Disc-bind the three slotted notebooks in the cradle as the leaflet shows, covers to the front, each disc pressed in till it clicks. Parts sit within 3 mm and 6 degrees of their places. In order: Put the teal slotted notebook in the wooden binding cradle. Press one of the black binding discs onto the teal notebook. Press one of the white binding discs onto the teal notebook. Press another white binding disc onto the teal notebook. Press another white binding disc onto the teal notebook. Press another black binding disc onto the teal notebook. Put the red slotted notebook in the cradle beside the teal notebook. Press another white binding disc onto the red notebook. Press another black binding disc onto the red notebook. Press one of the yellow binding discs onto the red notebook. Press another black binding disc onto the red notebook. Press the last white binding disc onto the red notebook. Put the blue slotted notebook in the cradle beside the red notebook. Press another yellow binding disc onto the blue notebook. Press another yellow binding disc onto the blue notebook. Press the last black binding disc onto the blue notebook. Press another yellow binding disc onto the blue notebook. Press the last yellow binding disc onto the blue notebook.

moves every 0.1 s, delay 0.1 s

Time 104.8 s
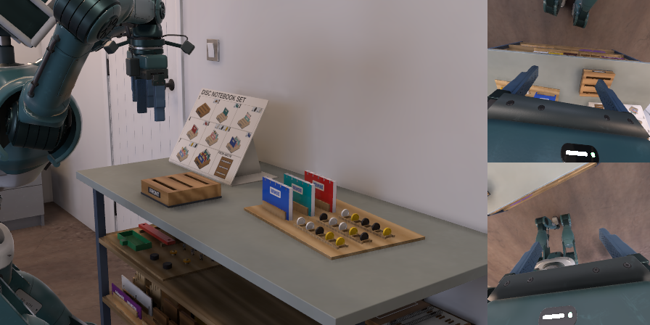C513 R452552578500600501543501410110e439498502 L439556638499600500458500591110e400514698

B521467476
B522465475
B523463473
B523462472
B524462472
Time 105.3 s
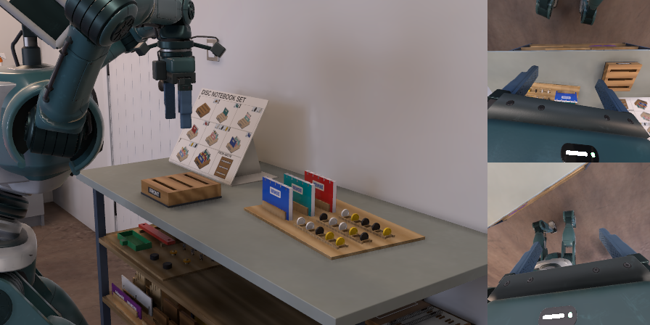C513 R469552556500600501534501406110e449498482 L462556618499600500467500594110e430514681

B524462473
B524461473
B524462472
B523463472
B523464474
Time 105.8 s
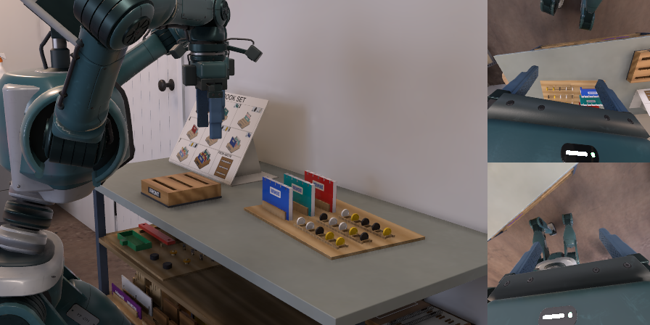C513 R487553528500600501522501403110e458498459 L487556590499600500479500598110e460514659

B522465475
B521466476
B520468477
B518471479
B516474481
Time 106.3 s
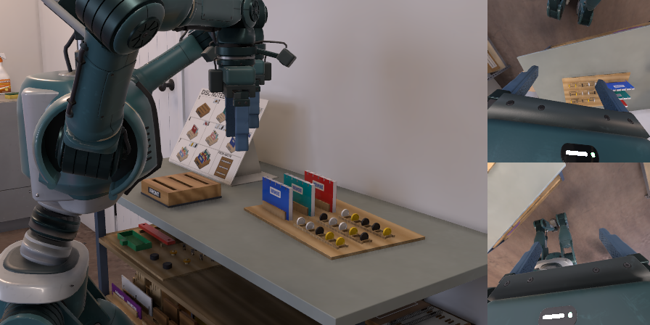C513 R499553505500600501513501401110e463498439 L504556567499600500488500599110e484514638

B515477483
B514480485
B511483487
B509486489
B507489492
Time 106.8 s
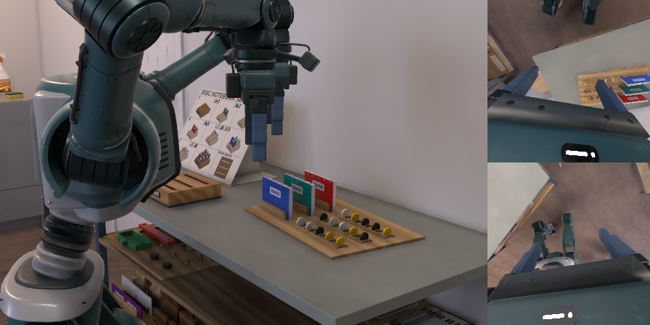C513 R504553492500600501508501400110e465498427 L513556554499600500493500600110e497514625

B505493495
B502496498
hold
hold
hold
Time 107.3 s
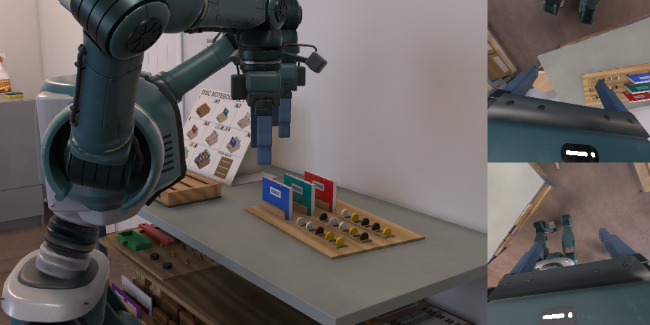C513 R505552489500600501507501400110e466498425 L515556550499600500494500600110e499514622

hold
hold
L500500502500499500460
L502500513500495500460
L505500526500489500460
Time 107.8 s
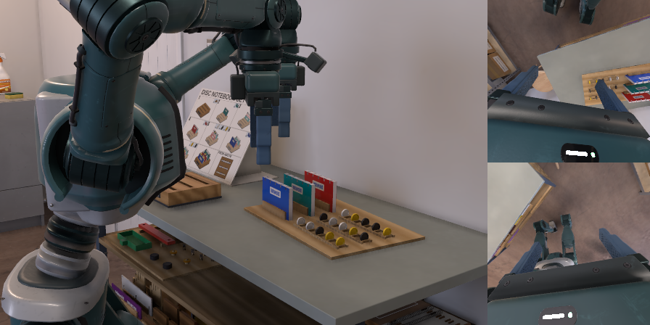C513 R505552488500600501507501400110e466498425 L515556552499600500491500600101e498514624

L507500536500485500460
L508500542500483500460
L508500544500482500460e480506531
L508501544500481500460e479506529
L508501543500481500463e479508527
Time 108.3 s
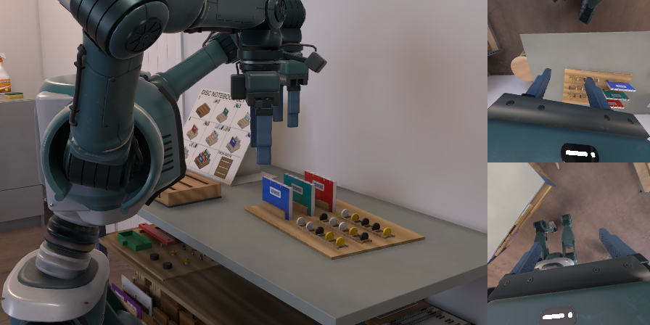C513 R505552489500600501507501400110e466498425 L520556574500600499459501591056e488518641

L508502543501482500500e480510524
L508502544501482500500e480510522
L508503544500482500500e480510521
L508504544500482500500
L507504544501482500500
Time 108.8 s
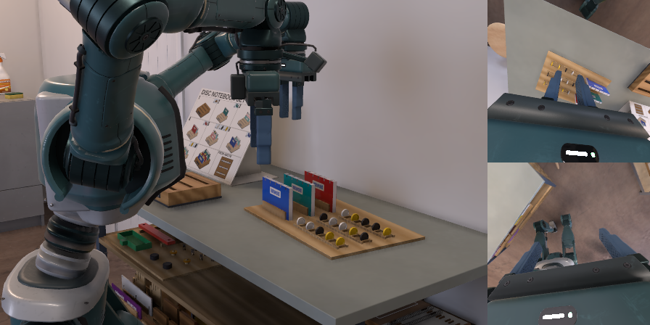C513 R505552489500600501507501400110e466498425 L524557599500600499430500571028e477524653

L508505543501481500500
L508506542500482500500
L508507543500482500500
L508508543501482500500
L507509543501482500500e487507508
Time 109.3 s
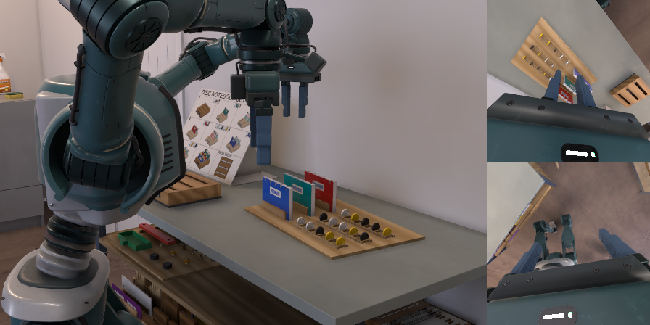C513 R505552489500600501507501400110e466498425 L529561623500600499409500543028e469531660

L507511542501482500500e487506507
L507512541501481500500
L508514541500481500500
L508517540500482500500
L507519539501482500500
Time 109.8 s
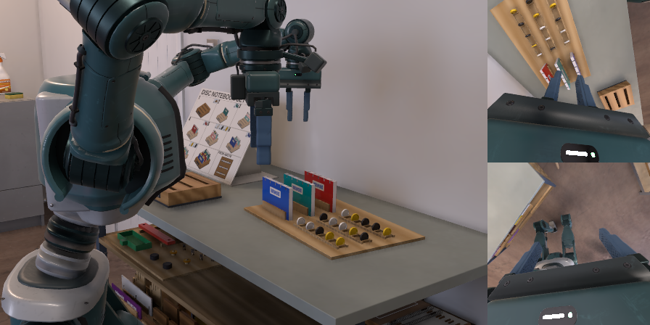C513 R505552489500600501507501400110e466498425 L533568645499600499400499508028e464535663

L506522537501482499500
L506525535501482499500
L506530532501482500500
L505534527500482500500
L503537521500482500500
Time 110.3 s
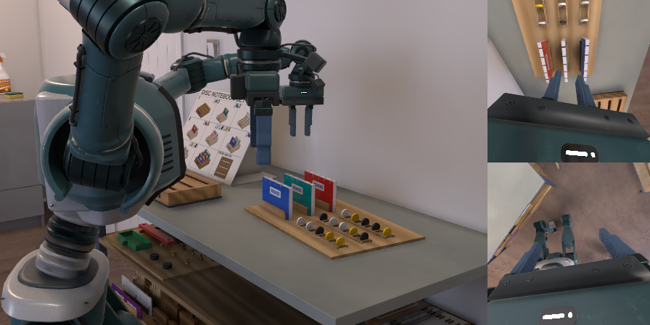C513 R505552489500600501507501400110e466498425 L536583664499600499404499473028e463541665

L502539515501483499500
L501535508501487499500e498507502
L501527502500492500500e499502500
L500515500500496500500
hold
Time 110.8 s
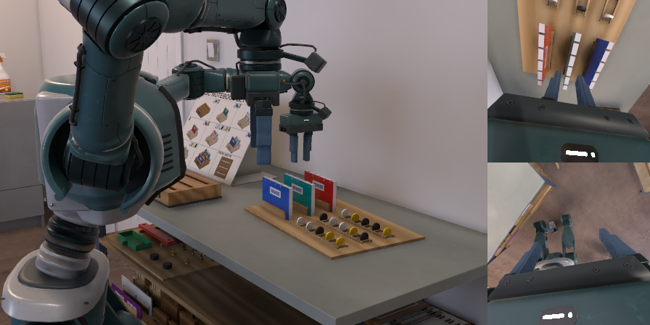C513 R505553489500600501507501400110e465499425 L537600668499600500412499453028e462544665

hold
hold
L500512498
L499523496
L498524497500501500500
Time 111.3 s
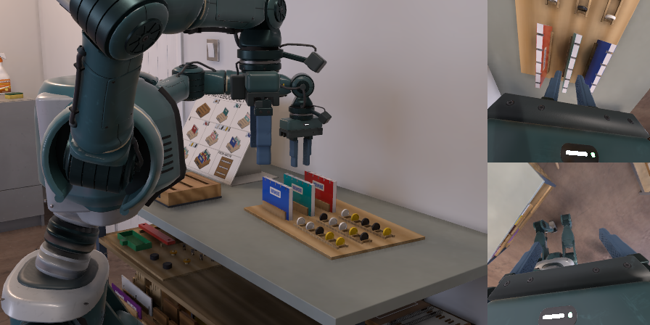C513 R505552489500600501507501400110e465498425 L537605667500600500412500453028e462545665

L499520499
L500521500
L500522500
L500518500
L500512500
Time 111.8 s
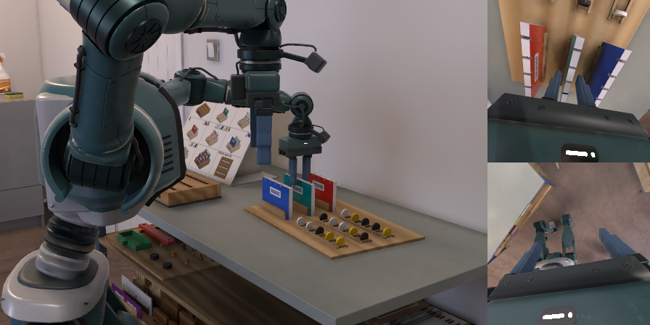C513 R505552489500600501507501400110e465498425 L537617667500600500411500454028e463548665

L500506500
hold
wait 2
L500499500500500500472
hold
L500500500
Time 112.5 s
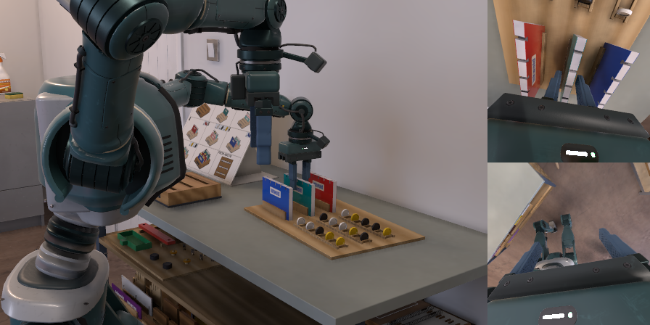C513 R505552489500600501507501400110e465498425 L537618667500600500411500454020e463548665

hold
hold
hold
L500494500
L500483500
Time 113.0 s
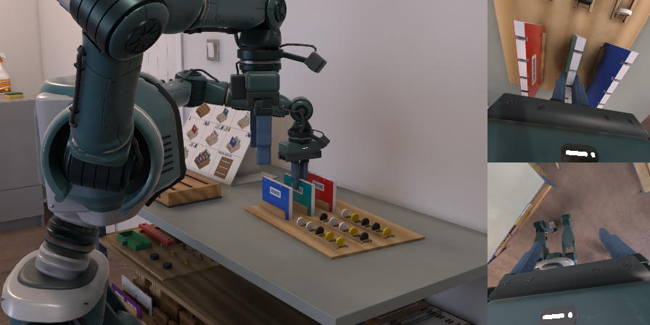C513 R505552489500600501507501400110e465498425 L537616667500600500411500454012e463548665

L497469502
L491457505500498500500
L482455511
L470463519500498500500
L461474524500498501500
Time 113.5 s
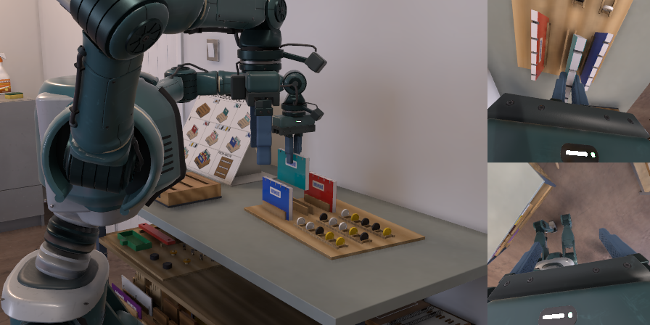C513 R505552489500600501507501400110e465498425 L528596672500600500413500451012e453546668

L457483527500498501500
L455491528
L453496529500498500500
L453499529
L453501529499498501500
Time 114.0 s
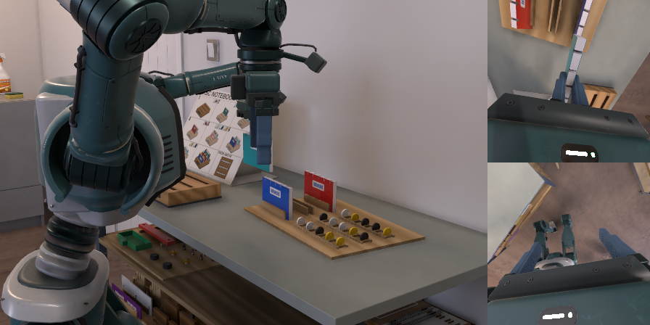C513 R505552489500600501507501400110e465498425 L503591688501600500414501449012e432553669

L453502529500498501500
L453503529500498501500e472516494
L454505528500498500500e472511493
L454508528500498500500e472500493
L454511528500498501500e474494493
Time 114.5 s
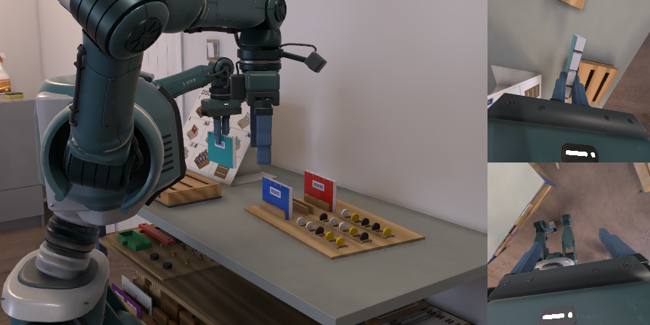C513 R505552489500600501507501400110e466498425 L477594704500600500416500445012e416559666

L457515527
L466520522501498500500
L479524513
L490519506
L497508502
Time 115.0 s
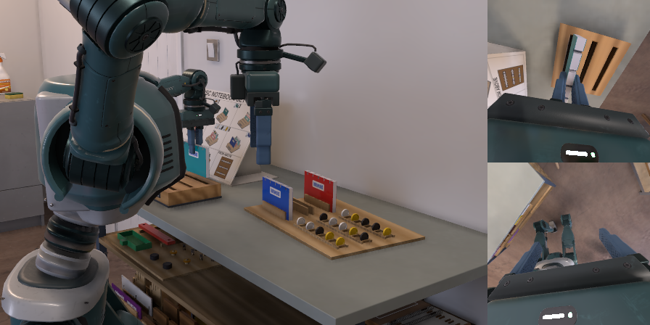C513 R505552489500600501507501400110e466498425 L462604714500600500418500443012e408559663

hold
hold
L503503501
L505506503
L504506503500501500500
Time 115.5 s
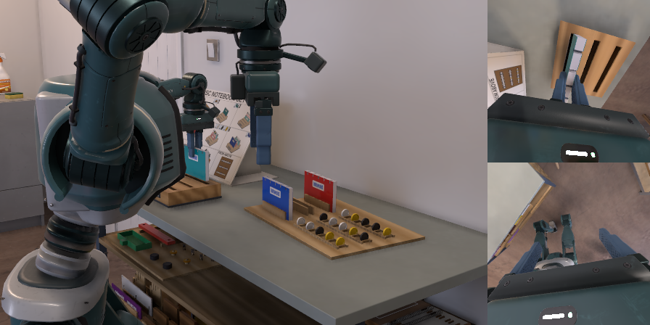C513 R505552489500600501507501400110e466498425 L463606714500600500418500443012e408559663

L502505501
L500508500500500500500
L500513500
L500519499e499505499
L501525498
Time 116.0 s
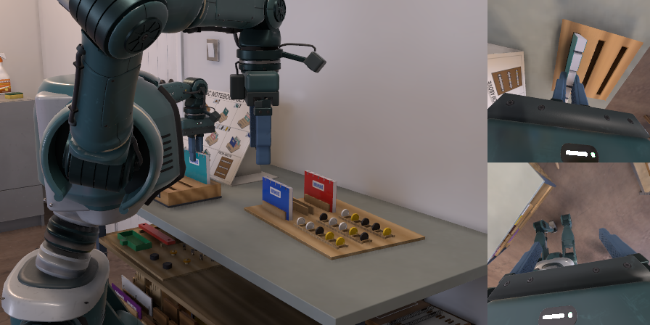C513 R505553489500600501507501400110e466498425 L463612715500600501418501443011e408559663

L503525496
L502512497
L502505497
hold
L501502499
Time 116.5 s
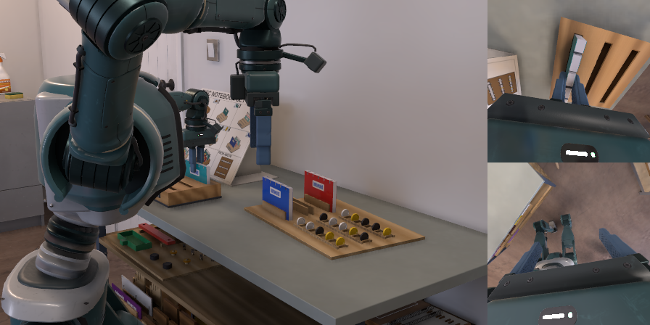C513 R505552488500600501507501400110e466498425 L463617715499600501417500444012e409560663

hold
L500502499499500499510
L500502499499500499508
L500501500
hold
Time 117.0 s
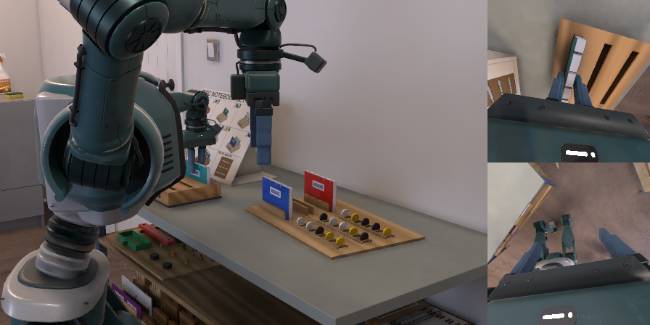C513 R505552489500600501507501400110e466498425 L463618715500600500417500444020e409560663

L500498500
L500489500
L501477499
L504464497500495500500e502498501
L508456492500491500500e506499503
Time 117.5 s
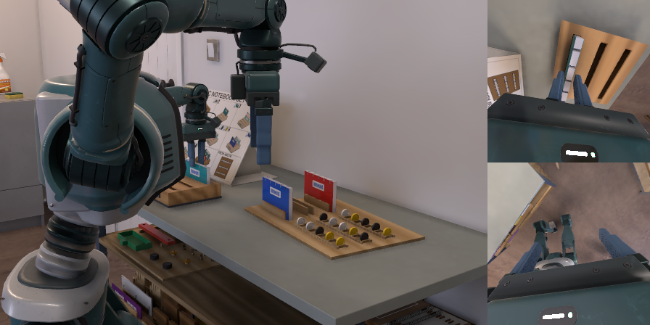C513 R505552489500600501507501400110e466498425 L464608714500600500419500441020e409559663

L518461482500489500500
L528472472500487500500
L534485465500486500500e510490505
L537495462500487500500e512491505
L538500461499487500500
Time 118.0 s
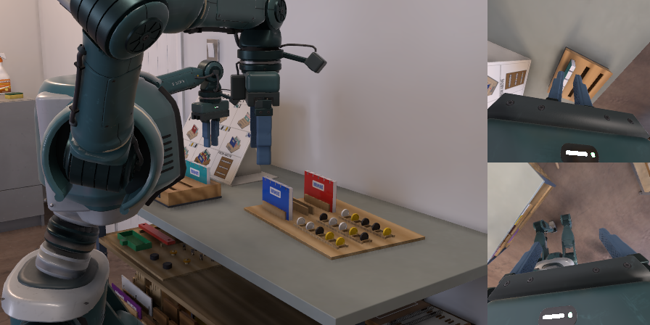C513 R505553489500600501507501400110e466498425 L479595698500600501435500424020e413556665

L538500461499487500500
L538501461500487500500
L538501461500486500500
L538501461500486499500
L538502462500487499500
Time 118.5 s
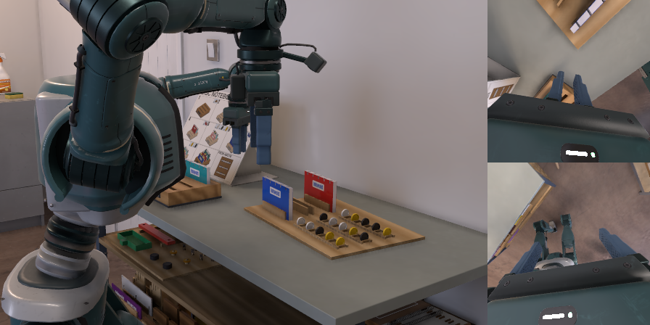C513 R505552489500600501507501400110e466498425 L502595674500600500459500409020e426553669

L538503461500487499500
L538502461500486500500
L538502461500486500500
L538503461500487499500
L538504461500487499500e540493494
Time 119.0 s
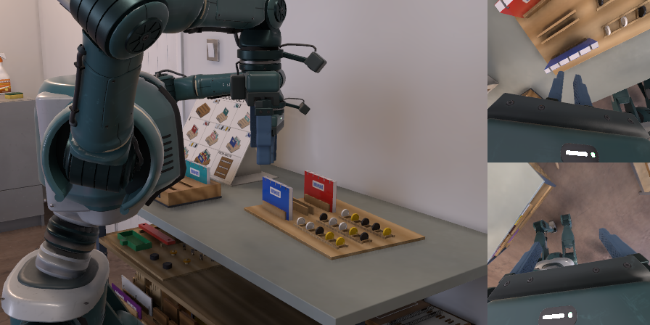C513 R505552489500600501507501400110e466498425 L521597655500600500481500402020e448550669

L537505461500487499500e542492491
L537505462500487499500e544495488
L538506462500486499500e543496485
L538507461499486499500
L537508461500487499500
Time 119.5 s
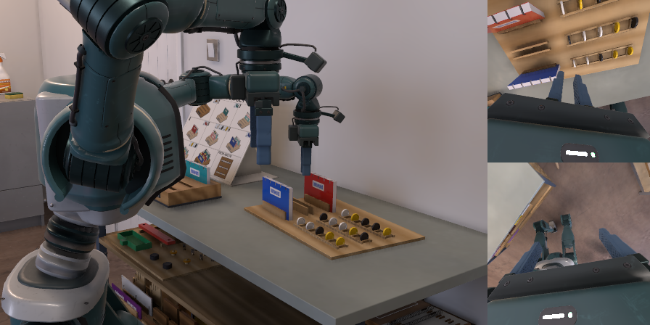C513 R505552489500600501507501400110e466498425 L542600633500600500507500400020e472547662

L536511462500487500500
L536512462500487500500
L536515463500487499500
L535518464500487499500
L532525467500487499500
